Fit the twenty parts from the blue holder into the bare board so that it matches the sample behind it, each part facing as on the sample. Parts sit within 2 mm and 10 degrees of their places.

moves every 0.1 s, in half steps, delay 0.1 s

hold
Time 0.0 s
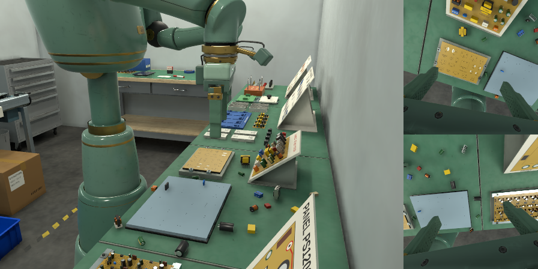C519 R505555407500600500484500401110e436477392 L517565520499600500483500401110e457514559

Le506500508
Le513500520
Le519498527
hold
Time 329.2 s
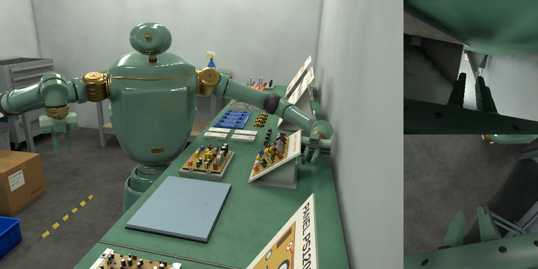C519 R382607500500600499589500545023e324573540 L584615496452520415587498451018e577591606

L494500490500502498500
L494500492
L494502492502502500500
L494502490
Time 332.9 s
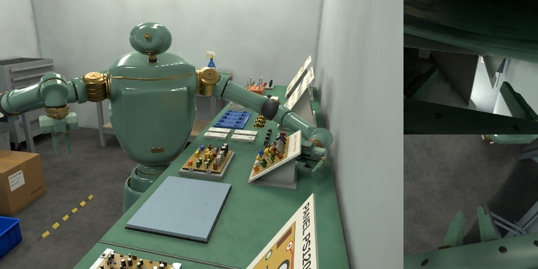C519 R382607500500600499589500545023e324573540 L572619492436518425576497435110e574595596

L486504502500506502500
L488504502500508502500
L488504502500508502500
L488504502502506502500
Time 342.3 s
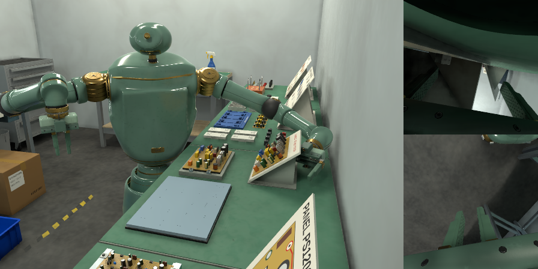C519 R382607500500600499589500545023e324573540 L569621491434528431572501431110e573593592

L486502500494506504500
L488500500496506504500
L488500502496506504500
L486500500496506504500
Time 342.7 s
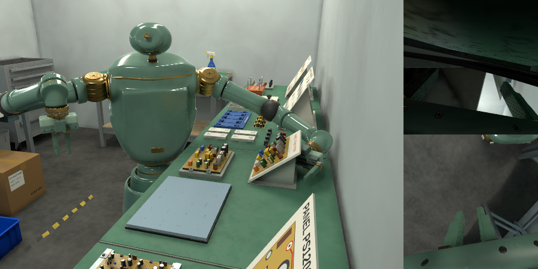C519 R382607500500600499589500545023e324573540 L567622491429524433569501427110e572595590

L486502500498506502500
L490500500500506500500
L492502500502506496500
L492506498504506494500
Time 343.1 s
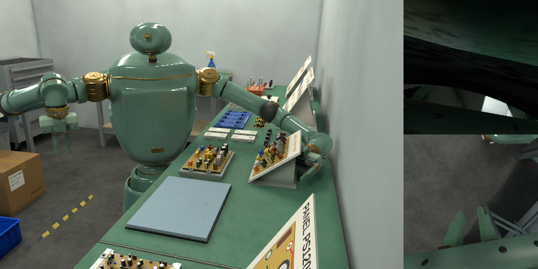C519 R382607500500600499589500545023e324573540 L564622491426522436566501424110e571595588

L494506498504504492500
L496504498504500492500
L500506500506492494500
L504510502512486498500
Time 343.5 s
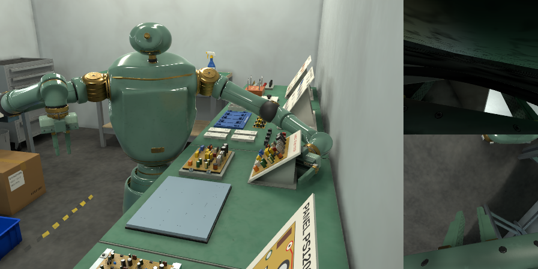C519 R382607500500600499589500545023e324573540 L563624490427528438565500424110e571594588

L506506502510488500500
L502502502
hold
hold
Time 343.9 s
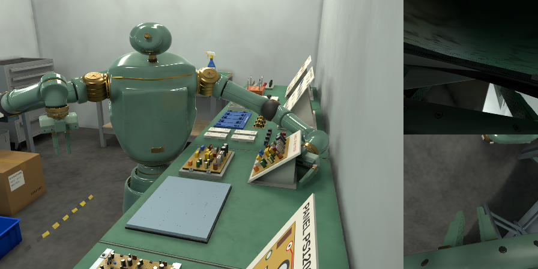C519 R382607500500600499589500545023e324573540 L564625490431532435569503428110e573594591

hold
L504498500500500498500
L506498500500498494500
L508498500498498494500
L508500500498498494500
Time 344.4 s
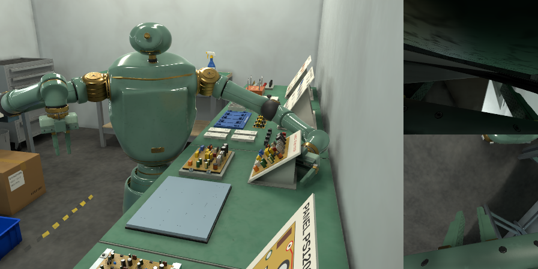C519 R382607500500600499589500545023e324573540 L565625490432533435570502428110e573593591

L510500498498500498500
L510500496498502502500
L510500496496502504500
L510498498496498502500
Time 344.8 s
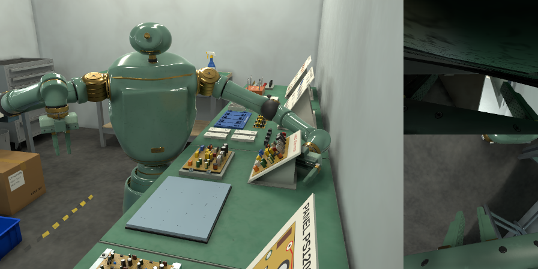C519 R382607500500600499589500545023e324573540 L567625490432533434570500428110e572594589

L512498500498494502500
L512498502498492500500
L512498500500492498500
L514498500502492496500
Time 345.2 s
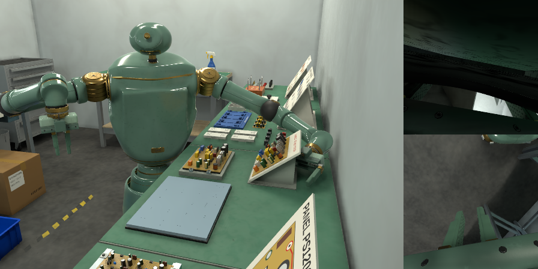C519 R382607500500600499589500545023e324573540 L569625489435531431572499431110e572594591

L514498500502494496500
L514498500504494496500
L514500500504494496500
L514500500504492494500
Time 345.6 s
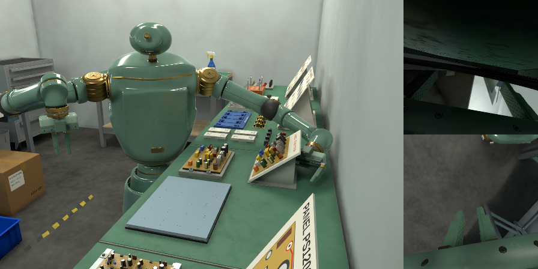C519 R382607500500600499589500545023e324573540 L572625489439534429575499434110e573593592

L512500500504492494500
L512498500506492496500
L514498500506492496500
L514498500504494498500
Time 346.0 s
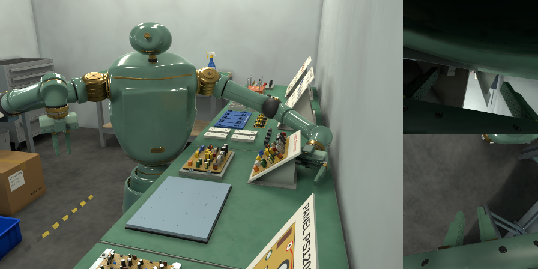C519 R382607500500600499589500545023e324573540 L575625489444539427579499439110e574591593

L514500500502494498500
L508500500502494498500
hold
hold
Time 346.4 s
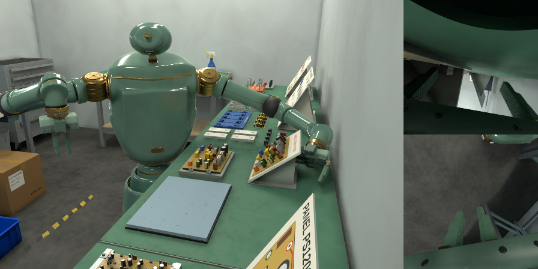C519 R382607500500600499589500545023e324573540 L577625489448541425581499442110e575591594

hold
L498500502500502500500
L492500504500504502500
L488498506500504502500
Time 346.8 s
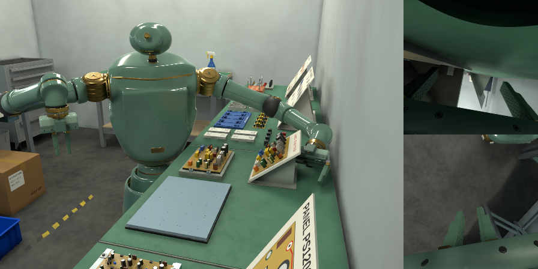C519 R382607500500600499589500545023e324573540 L576626489447541426581499441110e575591594

L488498506500504502500
L488500506
L486500504498504502500
L488500504498504502500
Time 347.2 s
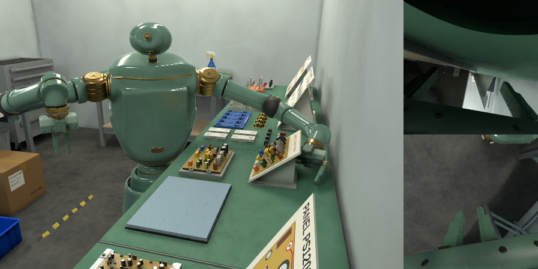C519 R382607500500600499589500545023e324573540 L574626490444540427579500439110e575591595

L488498504500504502500
L486498506500504502500
L486498506498506502500
L488500506498506502500
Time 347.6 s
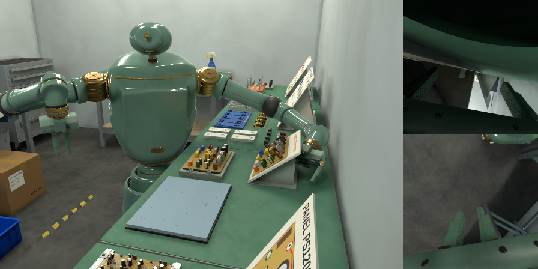C519 R382607500500600499589500545023e324573540 L571626491442539429577500437110e575592595

L488500504500504502500
L486500506500504504500
L488500506
L488500506498504502500
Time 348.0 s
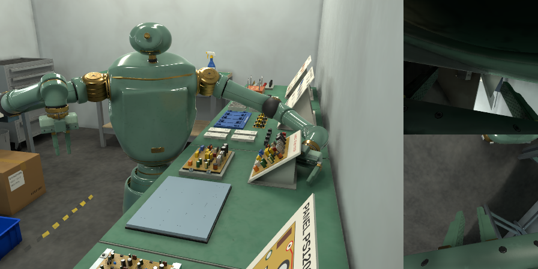C519 R382607500500600499589500545023e324573540 L569626492439538431576502434110e575592596

L488498504
L490498504
hold
hold
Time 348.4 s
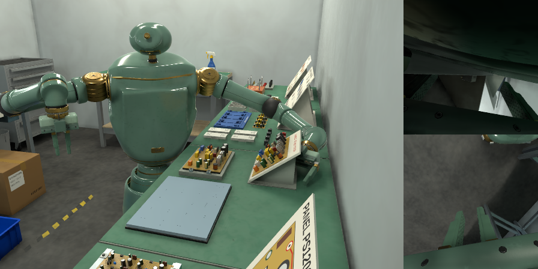C519 R382607500500600499589500545023e324573540 L567626492438537431575502434110e575593597

hold
L500502500500500500495
hold
L500502500500500500495
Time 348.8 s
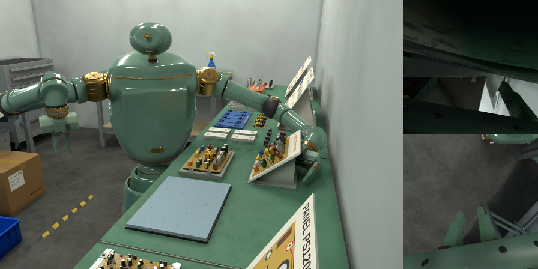C519 R382607500500600499589500545023e324573540 L567626492438537431575502434105e575593596

hold
L500500502500500500495
hold
L500498502500500500495
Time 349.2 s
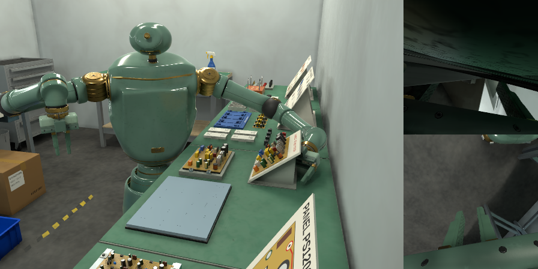C519 R382607500500600499589500545023e324573540 L567627492438537431575502434095e575593596

hold
L500498500500500500495
hold
L498500500500500500495
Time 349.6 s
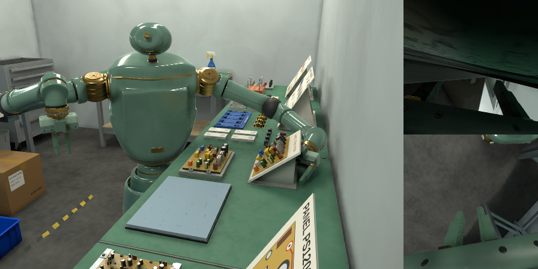C519 R382607500500600499589500545023e324573540 L567626492438537431575502434085e575593596

hold
L500498502500500500495
hold
L500498502500500500495
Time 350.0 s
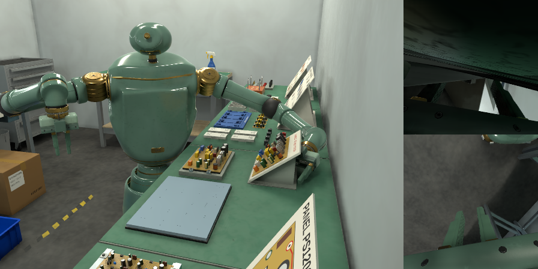C519 R382607500500600499589500545023e324573540 L567626492438537431575502434075e575593596

hold
L500500500500500500495
hold
L500498500500500500495
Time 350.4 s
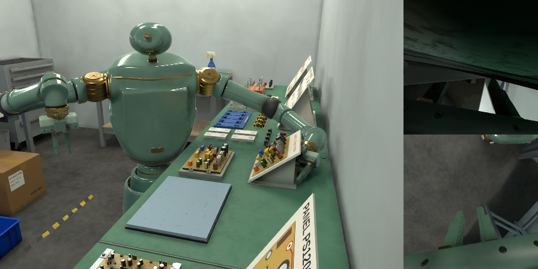C519 R382607500500600499589500545023e324573540 L567627492438537431575502433065e575593596

hold
L500498502498500498495
hold
L500498502500500500495
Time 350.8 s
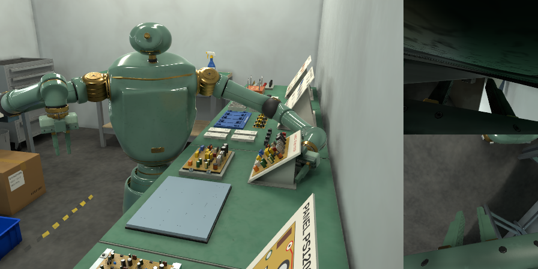C519 R382607500500600499589500545023e324573540 L567626492438537431575501434055e575593597

hold
L498500500500500500495
hold
L500498500500500500495
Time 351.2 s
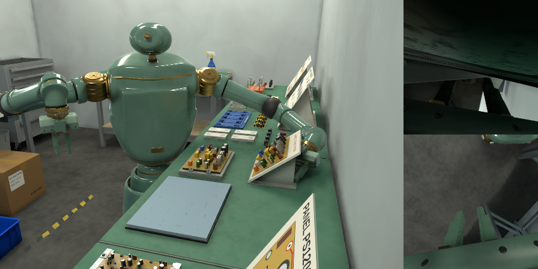C519 R382607500500600499589500545023e324573540 L567627492438537431575501434045e575593596

L500498502
L500498502500500500495
hold
L500498500500500500495
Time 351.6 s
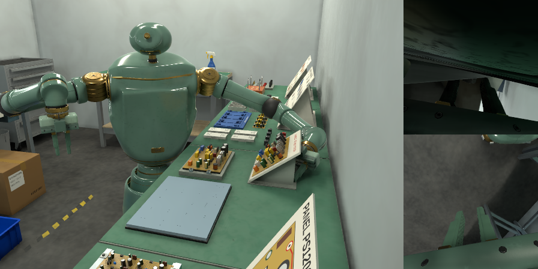C519 R382607500500600499589500545023e324573540 L567626492438537431575501434035e575593596

hold
L498500500500500500495
hold
L500500502500500500495
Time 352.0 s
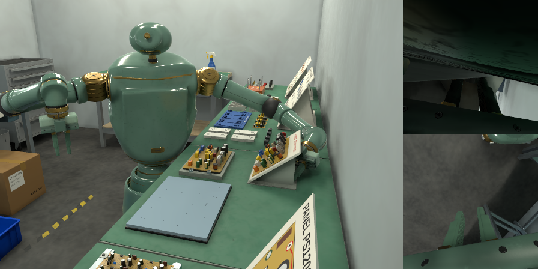C519 R382607500500600499589500545023e324573540 L567626492438537431575501434026e575593596

hold
hold
L504496502498500500500
L508492502498498502500
L512486500496496502500
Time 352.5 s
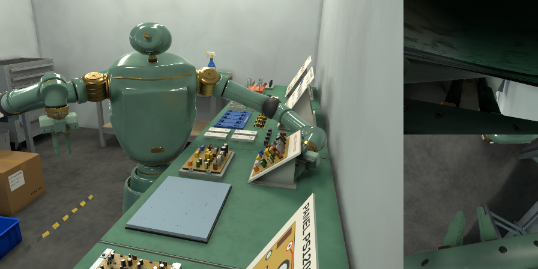C519 R382607500500600499589500545023e324573540 L567626492438537431575501434025e575593597

L516482500494494502500
L522478500492492504500
L526476500490490506500
L530476500488488506500
